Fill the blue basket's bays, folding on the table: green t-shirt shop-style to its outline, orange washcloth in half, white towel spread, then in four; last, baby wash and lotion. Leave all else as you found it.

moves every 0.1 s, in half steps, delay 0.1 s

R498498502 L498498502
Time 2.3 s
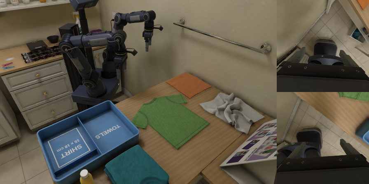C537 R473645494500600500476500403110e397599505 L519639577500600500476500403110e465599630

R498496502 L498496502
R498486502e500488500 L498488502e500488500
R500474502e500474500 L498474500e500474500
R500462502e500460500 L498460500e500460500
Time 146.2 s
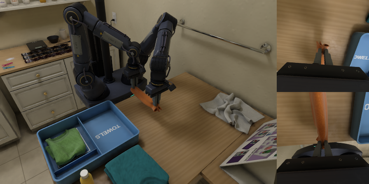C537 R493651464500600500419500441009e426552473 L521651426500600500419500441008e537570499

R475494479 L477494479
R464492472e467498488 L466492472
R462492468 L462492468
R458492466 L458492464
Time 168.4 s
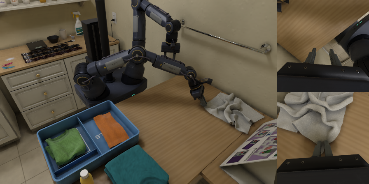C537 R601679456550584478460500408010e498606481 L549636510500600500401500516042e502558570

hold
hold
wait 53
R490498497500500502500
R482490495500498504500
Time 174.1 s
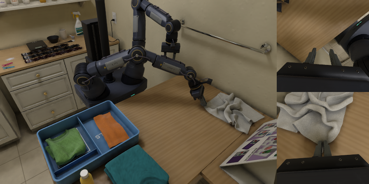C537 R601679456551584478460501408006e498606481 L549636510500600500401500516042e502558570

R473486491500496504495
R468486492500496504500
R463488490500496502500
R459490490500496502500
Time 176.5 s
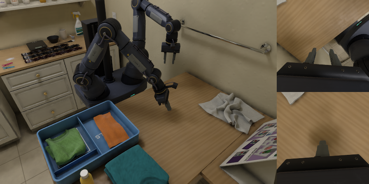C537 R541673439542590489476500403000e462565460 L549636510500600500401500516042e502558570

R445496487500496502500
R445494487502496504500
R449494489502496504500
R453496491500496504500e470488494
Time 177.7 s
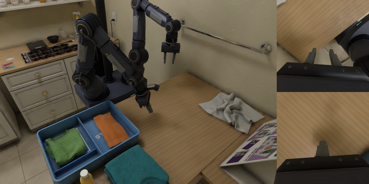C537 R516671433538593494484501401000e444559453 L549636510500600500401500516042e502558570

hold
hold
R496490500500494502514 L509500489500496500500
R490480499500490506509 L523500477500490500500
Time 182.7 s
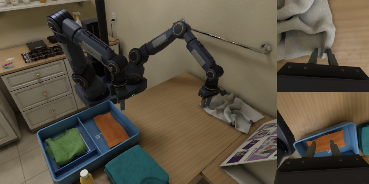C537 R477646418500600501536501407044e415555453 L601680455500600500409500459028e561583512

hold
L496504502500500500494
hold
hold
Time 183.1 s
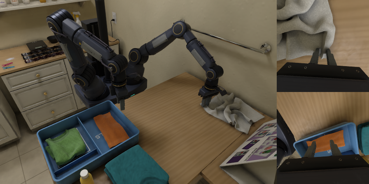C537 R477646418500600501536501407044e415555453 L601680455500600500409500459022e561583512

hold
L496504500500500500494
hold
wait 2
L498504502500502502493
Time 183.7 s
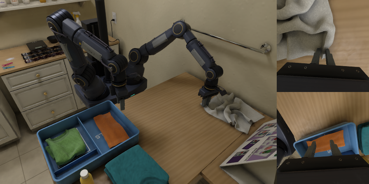C537 R477646418500600501536501407044e415555453 L600680455501600500409501459017e561583512

hold
hold
hold
L498504500500500500496
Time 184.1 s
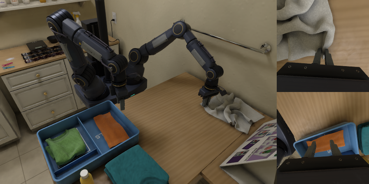C537 R477646418500600501536501407044e415555453 L601680455500600500409500460011e561583512

hold
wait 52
L496502502
L496494500
L494486500
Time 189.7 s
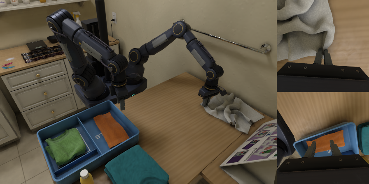C537 R477646418500600501536501407044e415555453 L600680455500600500409500459006e561583512

L490476499
L484468497
L480466495
L482474495
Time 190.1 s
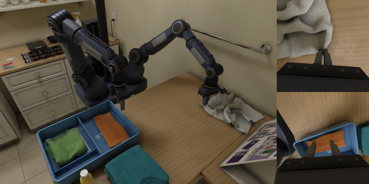C537 R477646418500600501536501407044e415555453 L598675455500600500409500459006e559580513

L490486499
L496496500
hold
hold
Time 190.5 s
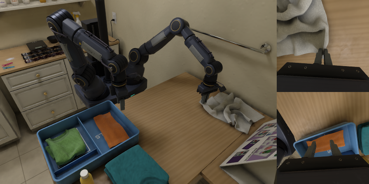C537 R477646418500600501536501407044e415555453 L597673454500600500409500460006e558579513

L488500499
L476500495
L466502492
L463502490
L461502490500502500500
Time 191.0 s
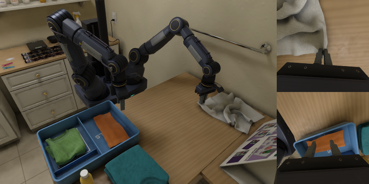C537 R477646418500600501536501407044e415555453 L593673453500600500409500459006e557578513

L457502490
L453504489
L451504487
L449502487
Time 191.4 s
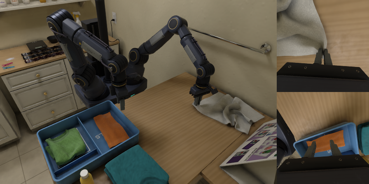C537 R477646418500600501536501407044e415555453 L584674451500600500408500460006e554576512

L449502487500502500500
L447502487
L445502487
L443500485
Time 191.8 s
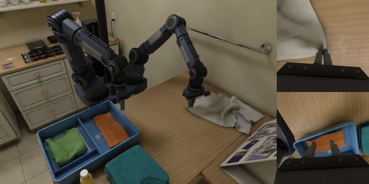C537 R477646418500600501536501407044e415555453 L574675448500600500408500461006e551574510

L441502483
L441502485500502502500
L441502485
L441500485
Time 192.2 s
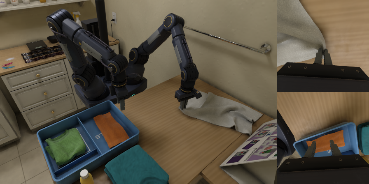C537 R477646418500600501536501407044e415555453 L561676444500600500408500462006e547572507

L441500485
L441500485500502500500
L445498485
L445498487
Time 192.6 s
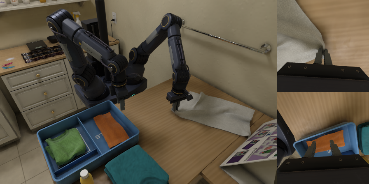C537 R477646418500600501536501407044e415555453 L551676441500600500407500462006e544571504

L447498487
L449498487
L451498487500502500500e489502487
L451498489
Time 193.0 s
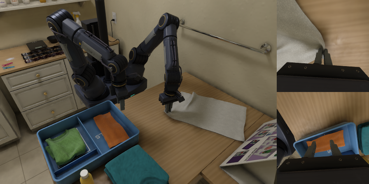C537 R477646418500600501536501407044e415555453 L540676438500600500407500462006e540570501

L455498490
L459498490
L464498492498502500500
L468498492
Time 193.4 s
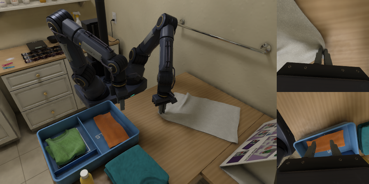C537 R477646418500600501536501407044e415555453 L531676436500600500407500463006e537570498

L472498494
L482498497
hold
hold
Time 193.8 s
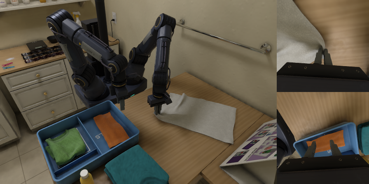C537 R477646418500600501536501407044e415555453 L525676434500600500407500464006e535570497

hold
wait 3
L502498502
hold
hold
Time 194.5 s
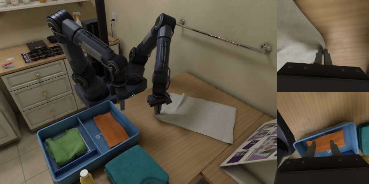C537 R477646418500600501536501407044e415555453 L525676434500600499407500464006e535570497

hold
L496506500500500500504
L492514498500500500522
L494514498
L496508500500500500532
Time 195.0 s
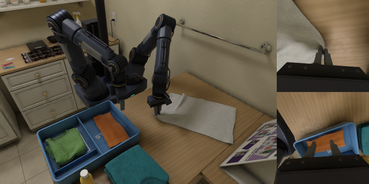C537 R477646418500600501536501407044e415555453 L525677434500600500407500464014e535571496

L498502502
L498496502
L500484502
L500476502500502500500
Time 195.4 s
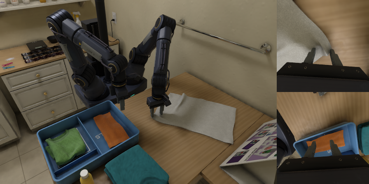C537 R477646418500600501536501407044e415555453 L524678434500600500407500464046e535571495

L502472506500510500500
L502472508500516500500
L507470514500520500500
L511470519500522500500
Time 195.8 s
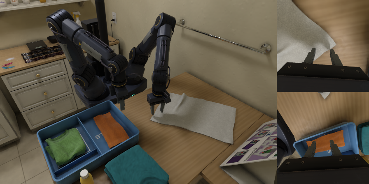C537 R477646418500600501536501407044e415555453 L525673434500600500405500470046e535569498

L517470525500522500500
L520470529500522500500
L524474535500522500500
R502500502 L524478541500522500500
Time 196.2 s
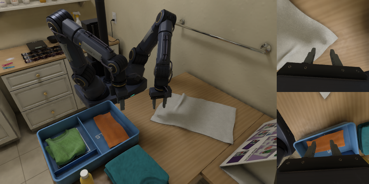C537 R477646418500600501536501407044e415555453 L528667439500600500401500485046e537567505

R510502505500494500500 L528480545500522500500
R521502509500488500500 L531484546500522500500
R531504512498484500500 L533488546500522500500
R535504514498484500500 L533490546500522500500
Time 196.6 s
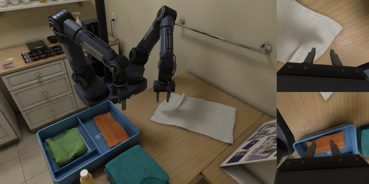C537 R479646418500600501539501408044e416555452 L534663447500600499400500501046e538564515

R539506516500486498500 L533494548502522498500
R541506518500486498500e538500500 L531496548502520498500
R543508518500486500500 L531498548500520500500
R545508520500486500500 L531500548500522500500
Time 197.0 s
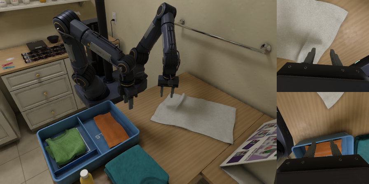C537 R487648421500600500549500413044e423555452 L541662457500600500401500516046e539562524

R547510519500486500500 L530502544500522500500
R549510521500486500500 L528504543500522500500
R551512521500486498500 L526504541500520500500
R551512521500486498504 L524506539500520500500
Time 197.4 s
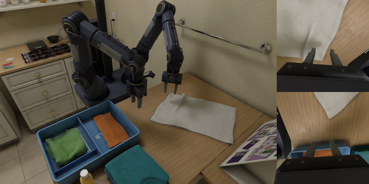C537 R497650425499600500558501418044e432556451 L547662466500600499405500532046e539561532

R551512523500484498500 L522506537500522500500
R551514523500484500500 L520508535502522500500
R549514523500486500500 L520506529500522498500
R549516523500486500497 L515506523500520498500
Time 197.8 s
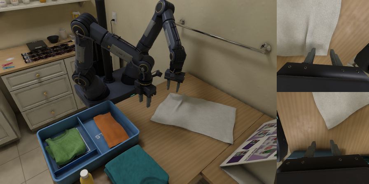C537 R508653429500600500566500425048e441559450 L552664474499600500411500546046e538560537

R545514522500486498500 L507502516500512500500
R545516522500486498500
R539514520500486498500 L498498500
R537516520500486500503
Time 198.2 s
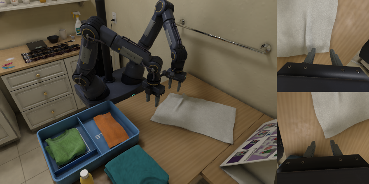C537 R518656434500600500573500432048e450562450 L555665477499600500416500554046e538560539

R535514518500486500500
R531514516500486500500
R527512515500484498495
R523510513500486498500
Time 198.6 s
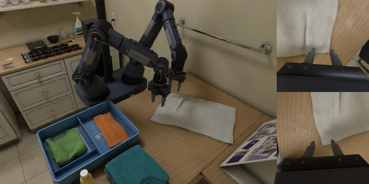C537 R526660438499600500580501440051e457565450 L555665477500600500416500554046e538560538

R512504507
R502500502500498500505
R498498500
hold
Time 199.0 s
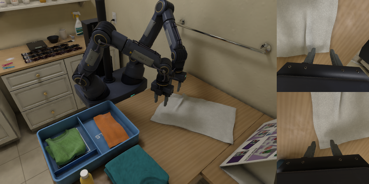C537 R529661439500600500584501445046e460567450 L555665477500600500416500554046e538560538

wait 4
R496498500
hold
R496498500
hold
hold
R489518485500498500500 L496514504
R482538471500496500500 L496528506
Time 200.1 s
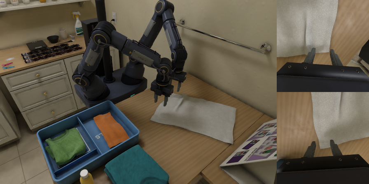C537 R529661439500600500584500445046e460567450 L555665477500600500416500554046e538560538

R480548463500496500500e507512484 L496534508
R480544467 L496530508
R480540469500498498500 L498528508
R483538473500496500500 L498528506
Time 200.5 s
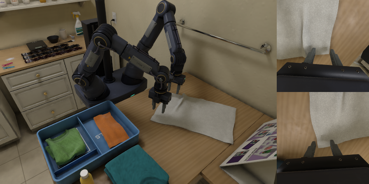C537 R526670433500600501585501447046e461569447 L554671478499600500416500554046e540562536

R489536483 L498530504
R496530494 L498528502
R498524500 L498524500
R498520500 L498518500
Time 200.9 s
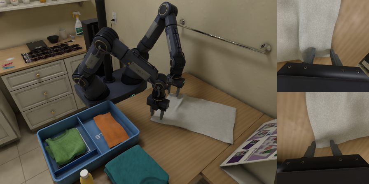C537 R524677429500600501586501449046e463572443 L555677479499600500416500554046e543563533

R498514500 L498512500
R498508500 L498508502
hold
hold
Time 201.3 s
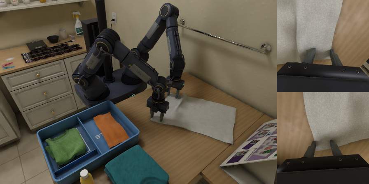C537 R524680429500600500586500449046e464573443 L555680479500600499416500554046e544564532

R498504502500500500494 L498504502500498500493
hold
R496502500500500500494
L498504502502500500504
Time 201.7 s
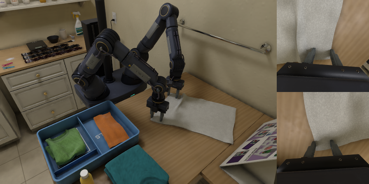C537 R524680429500600500586500449040e464573443 L555680479500600499416500554045e544564532

hold
L496504502
R496504502500500500494 L496504502500500500494
hold
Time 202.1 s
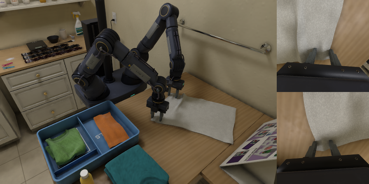C537 R524680429500600500586500449035e464573443 L555680479500600500415500553040e544564531

hold
hold
R498502502500500502494 L498504502500500502494
hold
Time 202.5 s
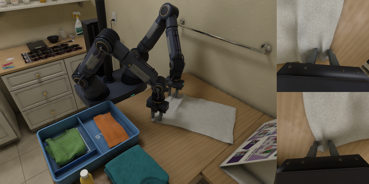C537 R524680429501600500586500449029e464573443 L555680479500600499415501553029e544564531

R498504500
hold
R496502500500500500494 L496504502502500500494
hold
